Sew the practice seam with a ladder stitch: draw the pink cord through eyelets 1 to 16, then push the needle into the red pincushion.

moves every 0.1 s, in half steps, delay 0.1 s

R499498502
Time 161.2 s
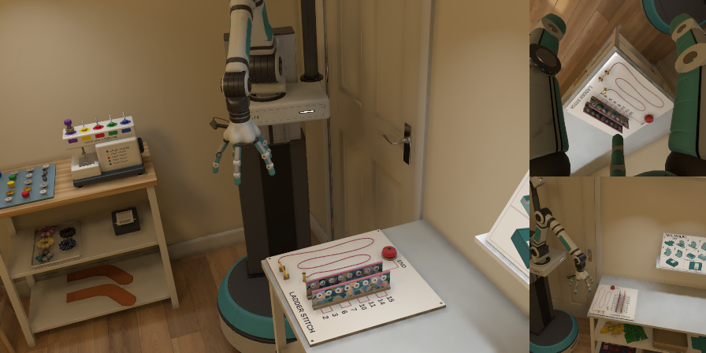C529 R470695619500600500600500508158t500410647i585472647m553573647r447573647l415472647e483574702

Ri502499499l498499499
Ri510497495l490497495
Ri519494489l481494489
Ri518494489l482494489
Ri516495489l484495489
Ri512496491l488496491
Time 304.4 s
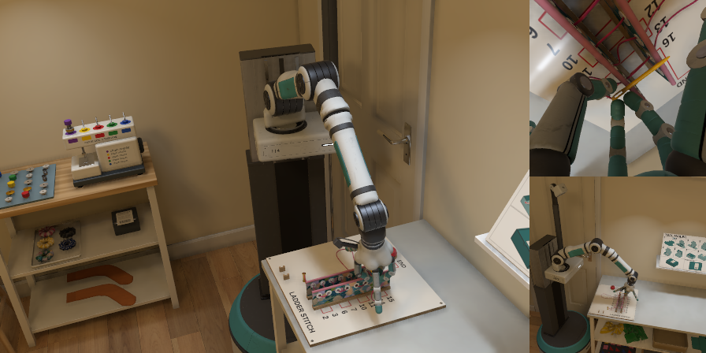C529 R556758558509597524597486520014t500485646i612464630m509512647r491512646l387464629e527634619

hold
Rt500504500m498497500r502497500
Rt500505500m497496500r503496500
hold
Rt500503498i501500499m498497498r502497498
Rt500501500i502499498m499499500r501499500
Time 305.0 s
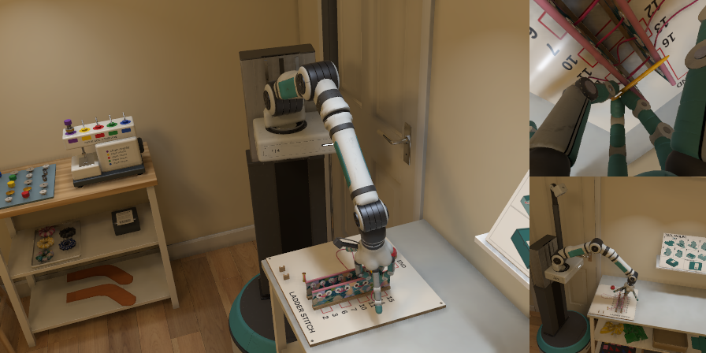C529 R556758558509597524597486520007t500489647i611464631m507509647r493509647l387464629e527634619

Rt500503499i501499499m498498499r502498499
Rt500506497i499500500m496495497r504496497l502501502
Rt500508495i495502505m495493495r505494495l506502505
Rt500506497i494502505m496495497r504495497l507502506
Ri494502505l506502505
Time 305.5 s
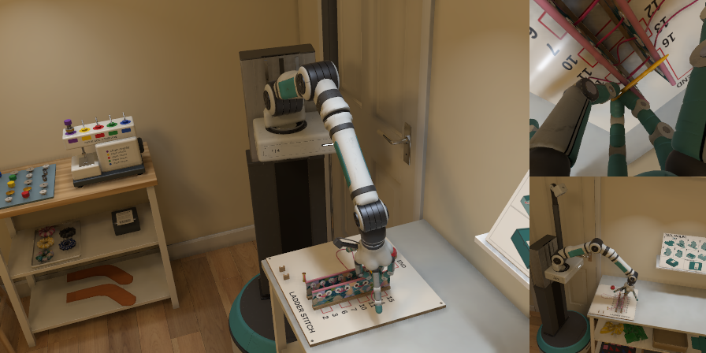C529 R556758558509597524597486520004t500491646i609465633m507508646r493508646l391465633e527634619

R502490497498500506500i494502505l506502505
R512478489494498513500t500505497i494502505l506502505
R531476474490496528500t500504498i495502504m497496498r503497498
R551482459485494547500t500503498i500500499m497497498r502498498l500499500
R559498452483494553500t500502499i504499497m498498499r502498499l497499497
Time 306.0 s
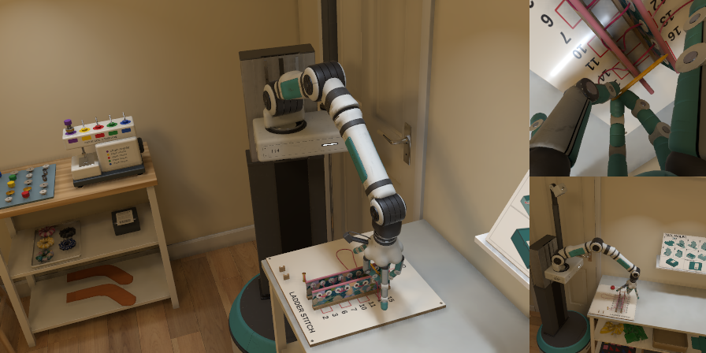C529 R561754553493598518598503522004t500490646i601467639m507508647r493508646l399467639e531635620

R549516457484494546500t500502499i506498496r502499499l495498496
R531528468488496531500t500502499i507498495l495498496
R511534483493498515500i505498496l494498495
R499530494t500501499i504499497m498499498r501499499l495499495
R500514500i503499497m498499499l496499496
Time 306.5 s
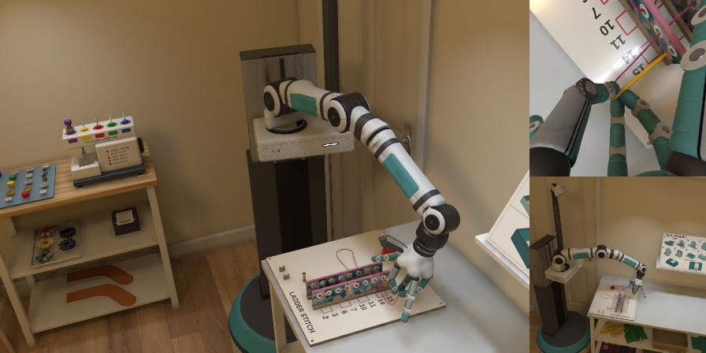C529 R569761543463592508591535523005t500490647i607465635m507508647r493509647l394465636e546659619

R499502502l495499496
Rt500503499m498497499r502498499l495498496
Rt500505498i501500499m497496497r503497498l498499498
Ri500500499l501500501
Rt500503498m497497498l502501502
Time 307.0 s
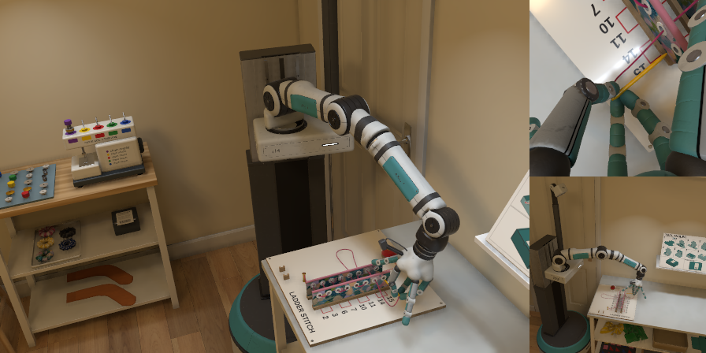C529 R570762543463593508591534524005t500490646i605466636m507508647r493508646l392465633e547661619

Rt500502499m498498499r502498499l502501502
R499498507494502511500i504499497r502499499l501500500
R500500513487506523500i505498496l499500499
R501502518488506521500t500502499i506498495m498499499l498499498
R495504522495504516500r501499499l496499496
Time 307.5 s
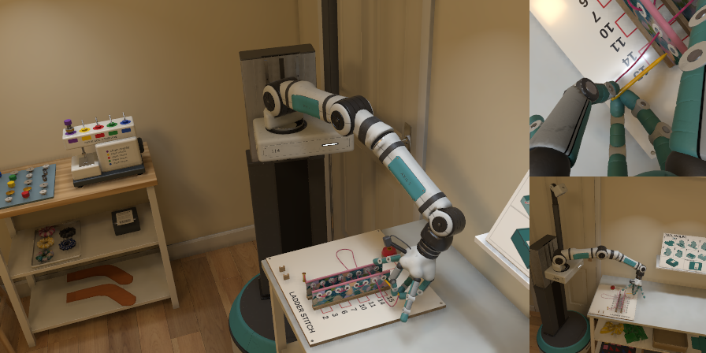C529 R570762545454589504587545519005t500490647i606466635m507508647r493509647l395466636e549662621

R491504524501500508500t500501499i503499497l495498496
R489504527506500505500i503499497
R488504531509500502500l495498495
R488506534509500502500t500503499m498498498r502498499l497499497
R488502531507500501500t500504499i503499498m497497498r503497499l499500499
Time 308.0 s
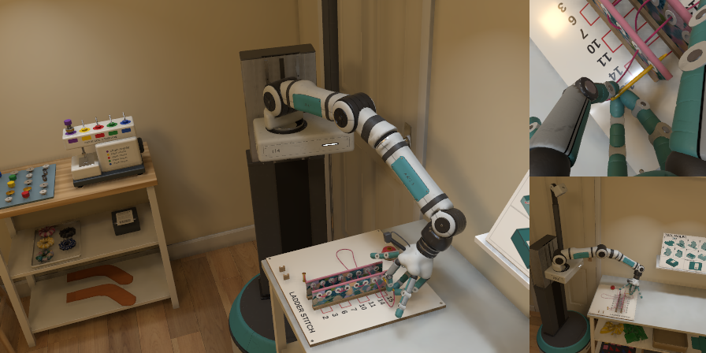C529 R567764552448585507584550520006t500489646i606465635m507509647r493509647l392465634e551661622

R490498528504502501500t500504498i501500499r503497498l499500499
R491498524t500503498l499500499
R493498522503502500500t500503499r502498499
R493498515t500502499i498500501m498498499r502499499
Rl496499496
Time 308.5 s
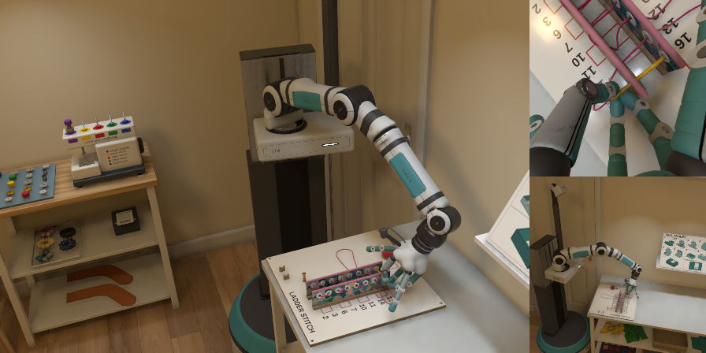C529 R566764559447584511584550521005t500490647i607465634m507508647r493508647l396466637e551655623

Ri500499500l495498496
R499496502i502499498l494498495
Rt500501499i503500498
Rm498499499
Ri502500498l498499498
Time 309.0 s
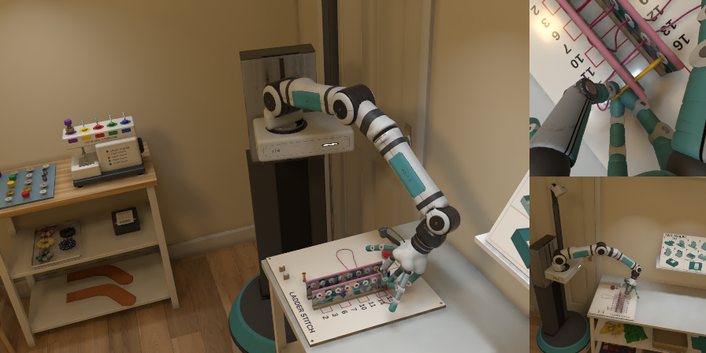C529 R565764559447584511584550521005t500489647i608465633m507508647r493509647l391464632e551655623

Rt500502500i501499499r501499500
Rt500501500i502499498m499499499r501500500
R499498502t500498500i503499498m501502500r500502500l497499497
Rt500496499i503499497m502503499r498503499
Rt500496499m502503499r498503499l496499496
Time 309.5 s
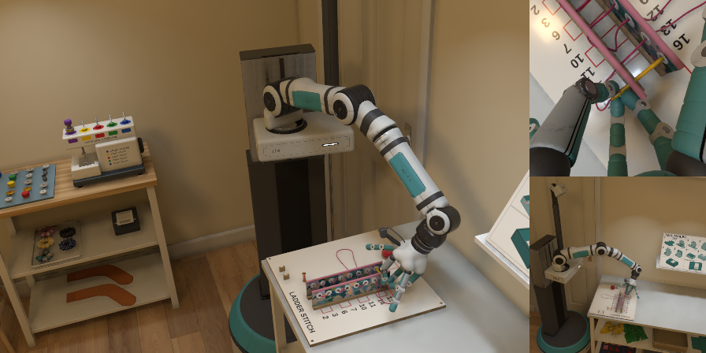C529 R565764559447584511584550521008t500488647i611464631m507510647r493510647l390464632e551655623

Rt500497500
Rm501502500
hold
hold
hold
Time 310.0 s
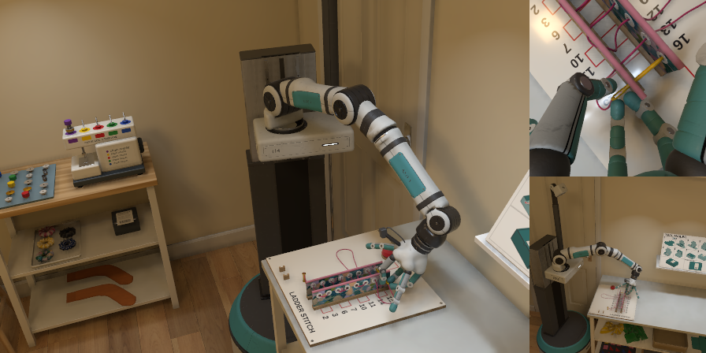C529 R565764559447584511584550521014t500485646i613463629m509512646r491512646l390464631e551655623

hold
R502498488498500499500
R505498471496498499500
R501498467500508490500
R491494473509522476500
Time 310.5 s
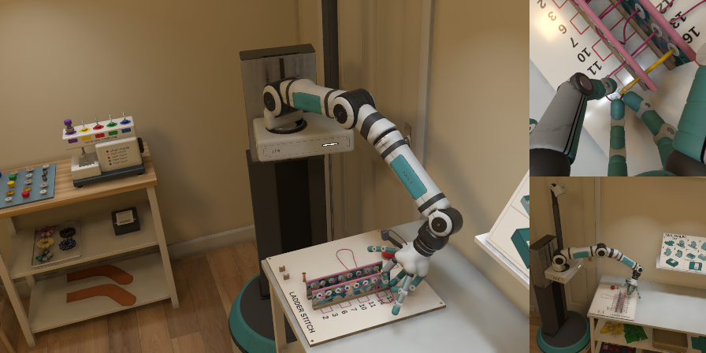C529 R567764555448585510585549520014t500485647i613463629m509513646r491512646l390464631e551658622

R480494484512530469500
R474494497513530467500
R479494514510522477500
R484496526506510489500
R489498533
